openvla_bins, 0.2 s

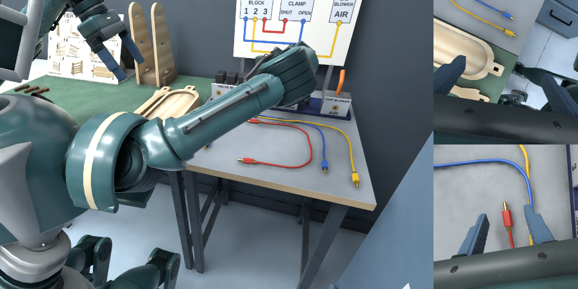R 129 -116 793, -50 63 60, 18 -60 78, 52. L -212 -192 591, 45 74 50, -9 60 -80, 110. Base. Camera 1288, -1 -80 -60

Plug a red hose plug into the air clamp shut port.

129 139 135 127 130 130 64 128 128 128 128 128 128 255 128 128 128
